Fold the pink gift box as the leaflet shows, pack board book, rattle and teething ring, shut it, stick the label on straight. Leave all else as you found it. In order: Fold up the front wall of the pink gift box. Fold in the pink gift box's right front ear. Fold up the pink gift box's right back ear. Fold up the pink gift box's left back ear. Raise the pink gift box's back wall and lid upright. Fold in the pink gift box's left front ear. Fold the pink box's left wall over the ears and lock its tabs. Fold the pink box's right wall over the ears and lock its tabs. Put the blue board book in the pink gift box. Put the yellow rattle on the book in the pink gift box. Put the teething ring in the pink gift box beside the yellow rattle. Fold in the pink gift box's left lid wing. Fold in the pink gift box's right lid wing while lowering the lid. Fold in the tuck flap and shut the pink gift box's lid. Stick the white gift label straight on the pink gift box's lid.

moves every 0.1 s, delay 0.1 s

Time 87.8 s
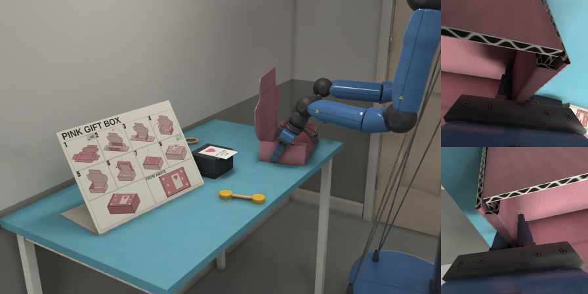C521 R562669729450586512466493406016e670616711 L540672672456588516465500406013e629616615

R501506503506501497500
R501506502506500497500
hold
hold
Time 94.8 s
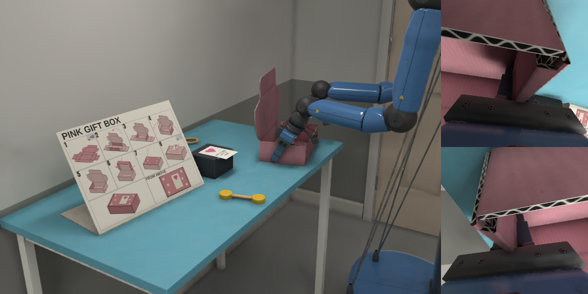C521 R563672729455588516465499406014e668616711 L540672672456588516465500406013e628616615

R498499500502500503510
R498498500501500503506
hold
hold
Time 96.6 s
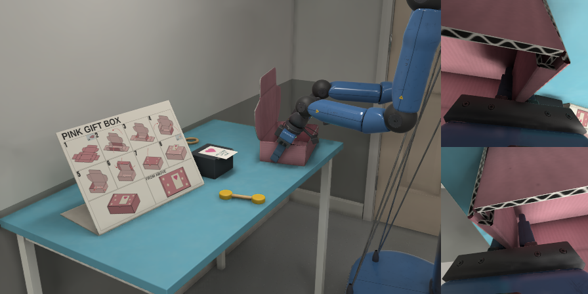C521 R562671729453587516465499406018e669616711 L540672672456589516465500406013e629616615

R499503500500500501497
hold
R499503499
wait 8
R499504499
R499509500
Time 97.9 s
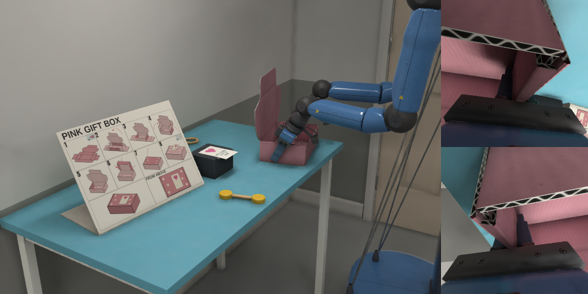C521 R562671729453587517465499406014e669616711 L540672672456589516465499406013e629616615

R500514500
R500520501
R501524501
R501524501
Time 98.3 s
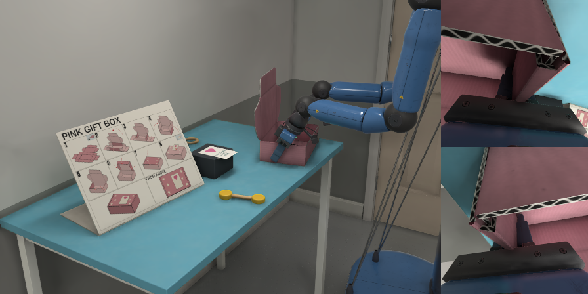C521 R562672729453586517465499406014e669616711 L540672672456589516465500406013e628616615

hold
hold
hold
R500523502501499501496
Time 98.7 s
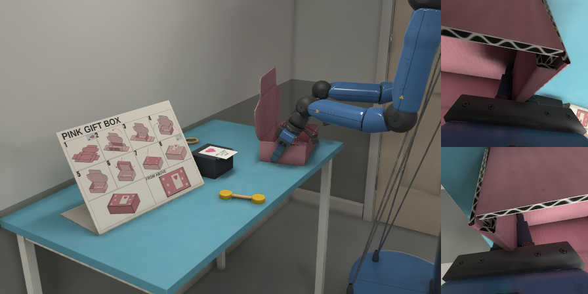C521 R563672729454587516465499406014e668616711 L540672672456589516465500406013e628616615

R499523502501499501509
R499523502
hold
hold
hold
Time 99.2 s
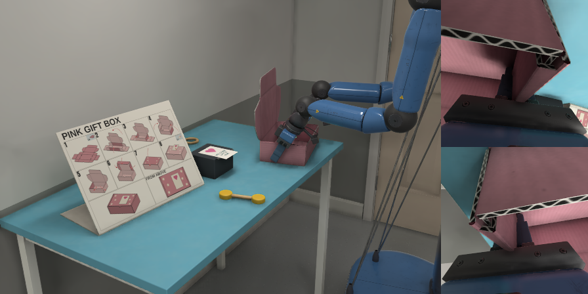C521 R563672729454587516465499406014e668616711 L540672672456589516465500406013e628616615

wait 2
R499516502501500503490
R498510501
R498504501
R498499501
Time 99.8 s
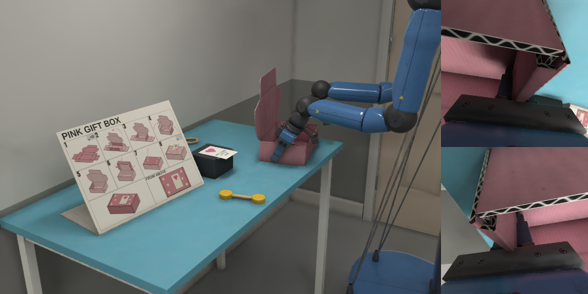C521 R563672729455588516465499406013e668616711 L540672672456589516465500406013e629616615

R498498500
R498498500501499503500
L500510500
hold
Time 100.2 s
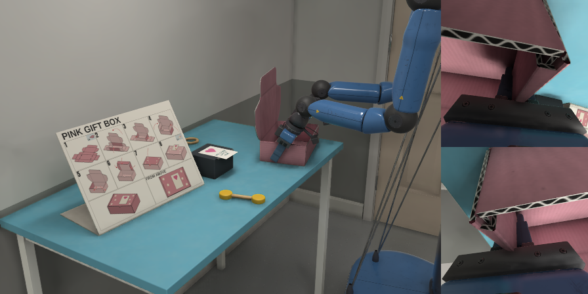C521 R563672729455588517465500406013e668616711 L540672672456588516465500406013e629616614

hold
hold
hold
R499499501
hold
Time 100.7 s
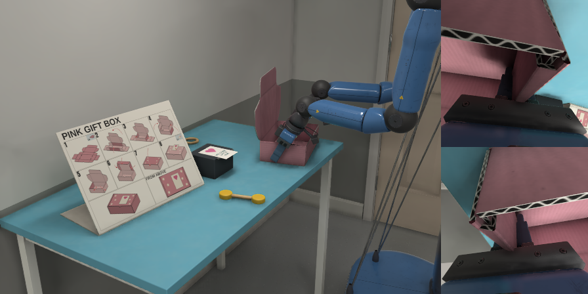C521 R563672729455588517465500406013e668616711 L540672672456588516465500406013e629616614

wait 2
R498499500499499503509
R498500500
R498505501
R499510501
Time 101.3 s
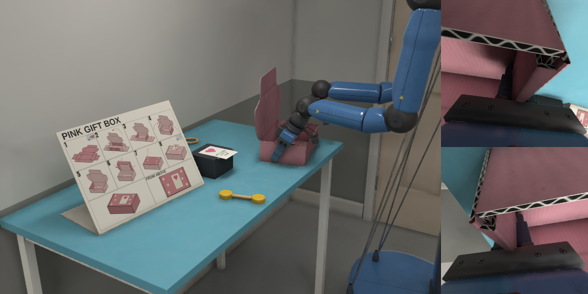C521 R563672729455588517465500406013e668616711 L540672673456588516465500406013e629616614

R500515501500499502509
R500520502500499502500
R501521502
hold
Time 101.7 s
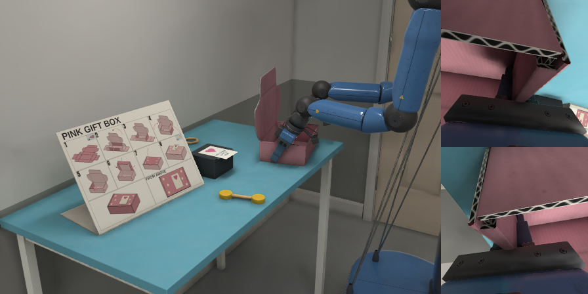C521 R563672730454587517465499406014e668616711 L540672672456589516465500406013e628616615

hold
hold
hold
R500520502501499502507 L500509501501500503507
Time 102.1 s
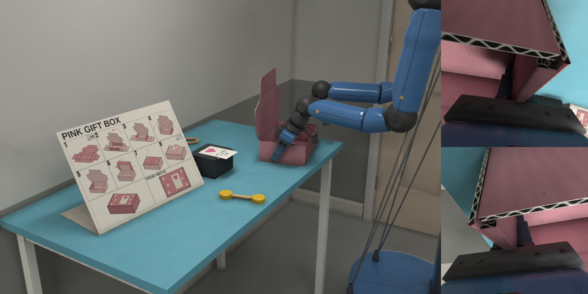C521 R563672729454587516465499406014e668616711 L540672672456589516465500406013e628616615

R500515502 L500507501
R500509501 L500504501
R500504501 L500502501
R501499502 L501500502
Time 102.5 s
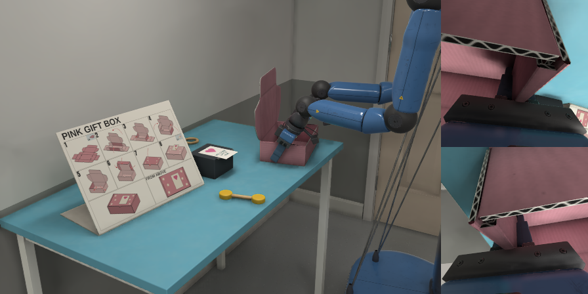C521 R563672730455588517465500406014e668616711 L540672672456588516465500406014e629616615

R509498508 L509499508
R517499515 L517500515
R521501517 L521501518
R520501516 L520502516
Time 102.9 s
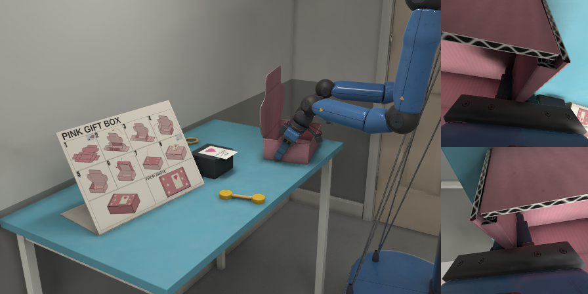C521 R567671734453587517465500406014e673617710 L545672677454587517465500406014e631616614

R512501510 L512502510
R504501504500500500507
hold
L500502500
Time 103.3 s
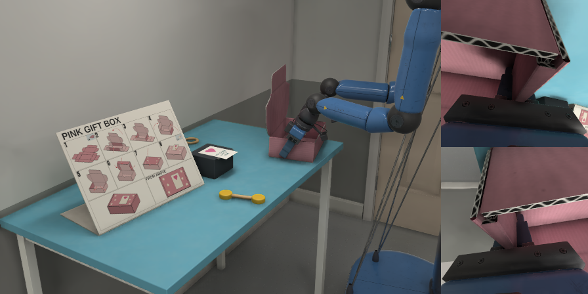C521 R572671738453587517465500406013e677616709 L549672680455588517465500406014e632616614

hold
hold
hold
R499500500500500501510 L500500500500500501510
R499498500500500501513 L500499500500500501513
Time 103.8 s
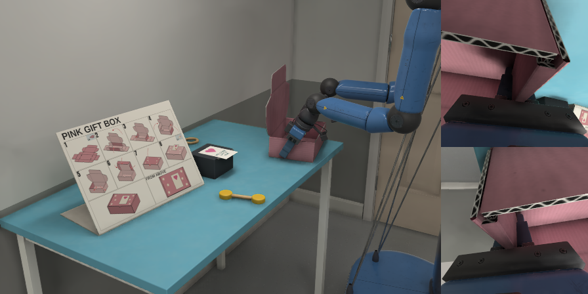C521 R572671738453587517465500406013e677616709 L549672680455588517465500406014e632616614

R500497500 L500497500
R500494500499500500511 L501494500500500500509
R501481499498500496500 L501483500499500497500
R502467499497500492497 L502469500498500494497
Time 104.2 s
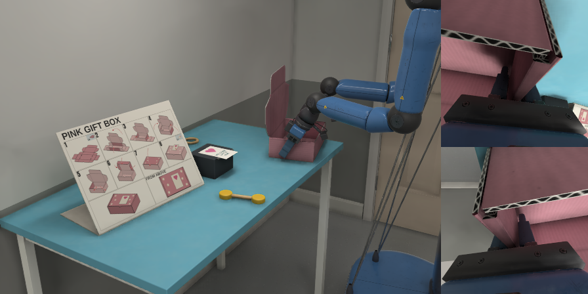C521 R572670738453587517465499406026e677616709 L549670680455587517465500406027e632616613

R506458498497500490500 L504460499497500492500
R513457495497500490500 L506456497497500491500
R529469488498500493500 L512455494497500494500
R543484483 L520458492498500497500
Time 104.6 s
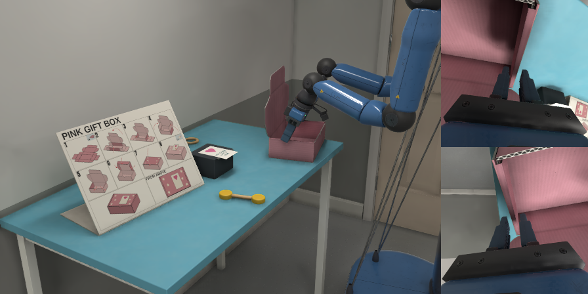C521 R575653736465593513465500406023e671616711 L551654680464592514465500406024e628616617

R550490480 L522463492
R552491479 L519470493
R551492480 L511484496
R548493481 L503496498
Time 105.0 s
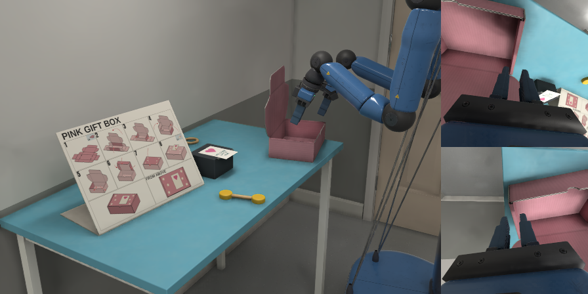C521 R596647728467594513465500406023e690615707 L559637677467593513465500406024e629616617

R543494483
R536495486 L499501500
R521497492
hold
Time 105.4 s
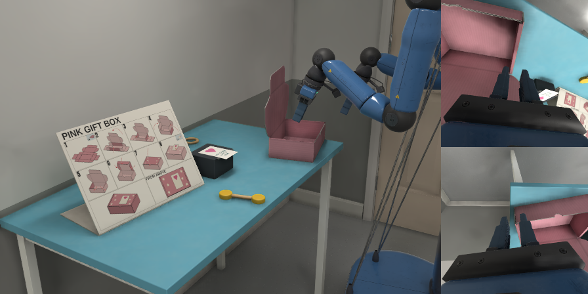C521 R615644721467594513465500406023e711609707 L560636676467594512465500406024e629616617

hold
hold
hold
hold
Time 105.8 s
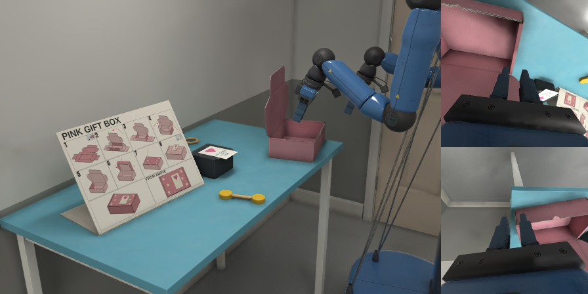C521 R616644720467594512465500406023e713608707 L560636676467594512465500406024e629616617

R502501499 L502499500
L503499500
hold
hold
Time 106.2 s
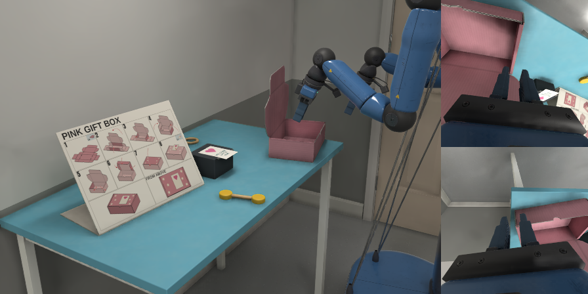C521 R617644720468594512465500406023e713608707 L561636676467594512465500406024e629616616

hold
B501503499
L500499500 B503509496
B507516492
B510524489
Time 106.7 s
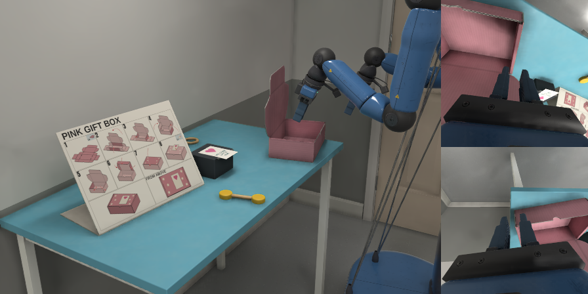C521 R616644719467594512465500406023e712608706 L560636676467594512464499407024e628616615

B513531487
B516538484
B519544481
B521549478
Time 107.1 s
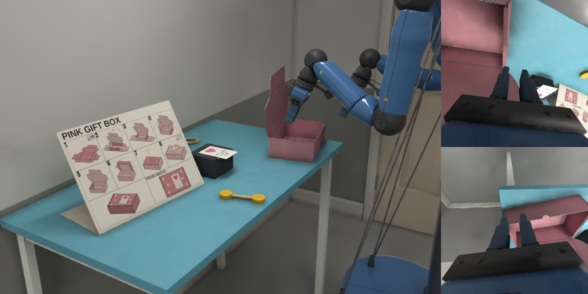C521 R609644711468594514461500408023e705608694 L551636670467594514461500408024e616616607

B522553477
B524556475
B526559474
B527561473
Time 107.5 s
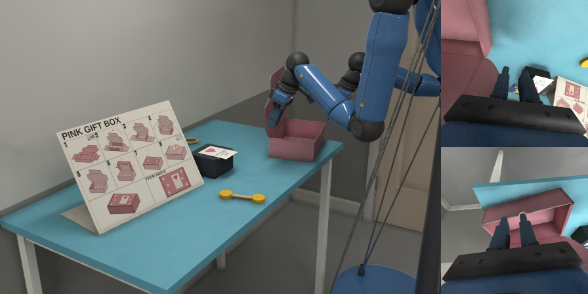C521 R595644698469594516454500411023e689608674 L535636661468594516454500411024e595616593

B527563472
B527563472
B527562472
B526560473
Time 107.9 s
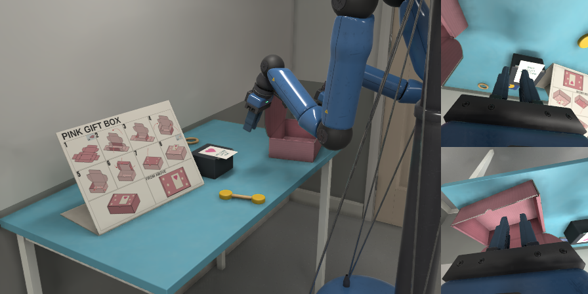C521 R577644683471594519447500415023e669608651 L514636651470594519447500415024e569616579

B525558474
B523554476
L501500501 B521550478
B519545480
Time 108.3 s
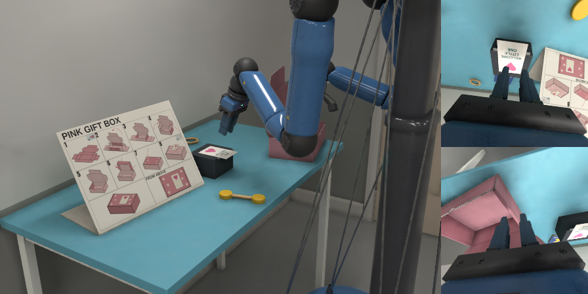C521 R560644670472594521440500420023e649608631 L494636644472594521440500420024e543616568

B517540482
B514534485
B511527488
B508519492
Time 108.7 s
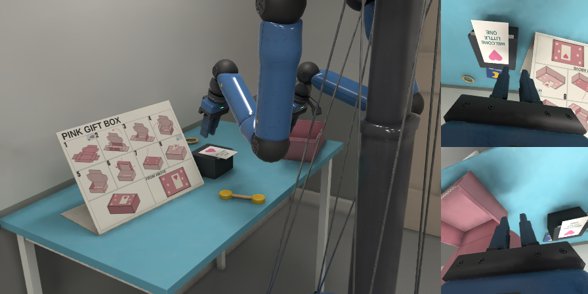C521 R547644663474594523436500423023e634608619 L480636640473594523435500424024e524616561

B504511495
B501505498
hold
hold
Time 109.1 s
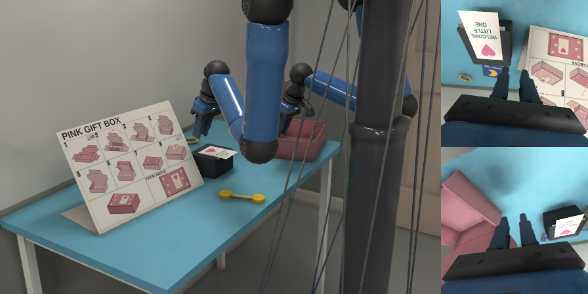C521 R543644660474594523434500425023e629608615 L475636639474594523434500425024e518616559

hold
hold
hold
R485494493499500500485 L495507512496500499483
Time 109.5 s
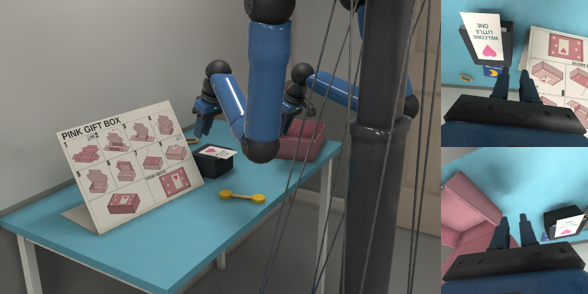C521 R544644661474594523434500425023e629608615 L476636639473594523434500425024e519616559

R469488487497500501477 L490514524491500499477
R459485486496500501500 L485518533488500499500
R454485488495499500500 L481520537488501498500
R451489496494499501500 L475519534490501498500
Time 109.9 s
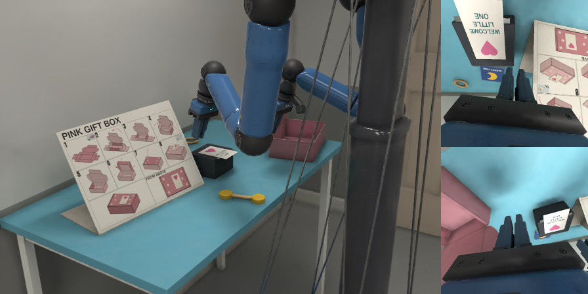C521 R532640656473594520434497425001e619613623 L472641648475596512434492425004e514614572

R451494507493500501500 L469517530493500499500
R455500519492500501500 L465515528496500500500
R459505529492499502500 L464515526498500500500
R461507533493499502500 L466518522499500500500
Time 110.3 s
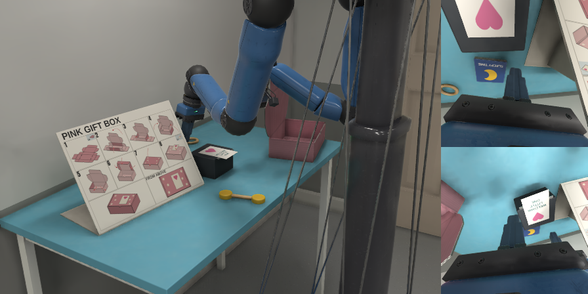C521 R511637658472596510435489425000e595616630 L458649662477597500434484427000e504605590

R462507533493499502500 L469520519499500500500
R461506533493499502500 L475521514
R461507533493500502500 L481520508
R463509531493500502500 L490513503
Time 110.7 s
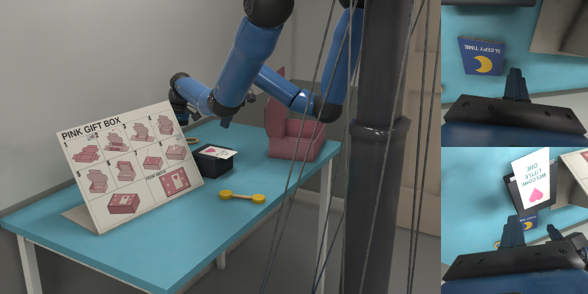C521 R493640673470595498436479426000e576614640 L445658671477597497434482427000e495596601

R466511529494500501500
R470516527496500501500
R474522523498500501500
R478526520499500501500
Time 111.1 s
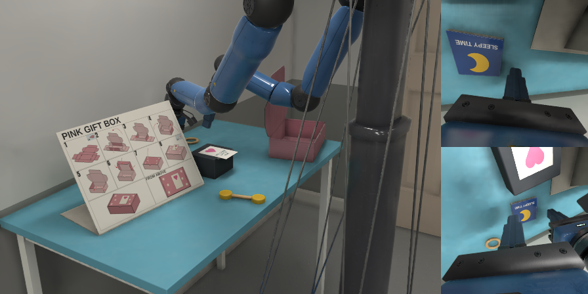C521 R477646686469594489437471428000e561608651 L442662671477597498434483427000e494594603

R481527517 L500500500
R484527515
R486525512
R492515507
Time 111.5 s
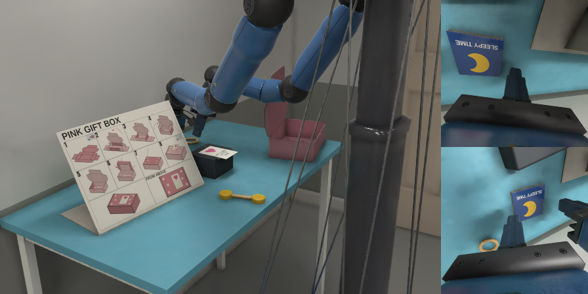C521 R468657695468594487437469429000e553602658 L442662671477597498434483427000e494594603

hold
hold
hold
hold
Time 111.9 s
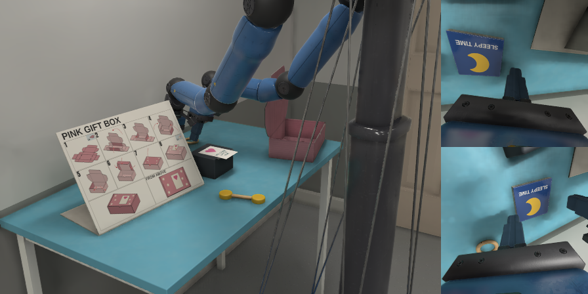C521 R466661696468594488437469429000e551601659 L442662671477597498434483427000e494594603

hold
R499517498 L502517501
R499533497 L504532502
R500531498500499500500 L503530501
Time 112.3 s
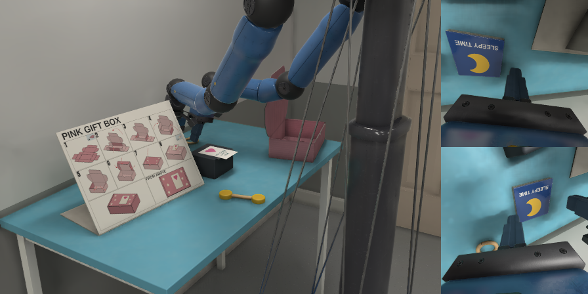C521 R466664696468594488437469429000e551601659 L443665672477597498434483427000e494594603

R499520499 L502520501
R497510497 L503510503
R496502494 L505503504
R495499493 L507500506
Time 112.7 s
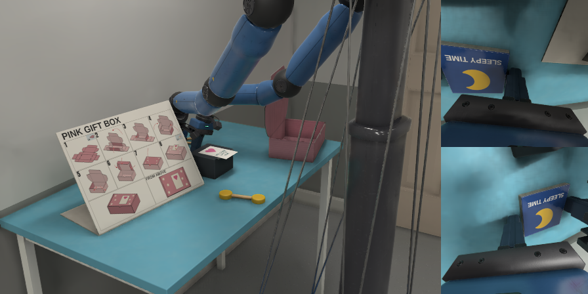C521 R465674695468594488438469428000e549599660 L444675672477597498434482427000e492590607

R495500494 L506500506
R496500496 L505500505
R497498497 L505498505
R498488497 L505488506
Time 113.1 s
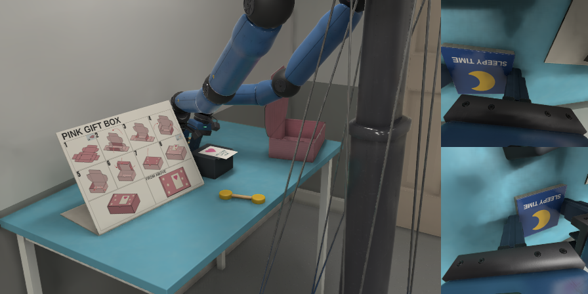C521 R464674694469594489437471428000e548599659 L445674673476597497434482427000e493589608

R498477497 L504476506
R498471496 L505470505
R498469496 L505469505
R498469497 L505469505
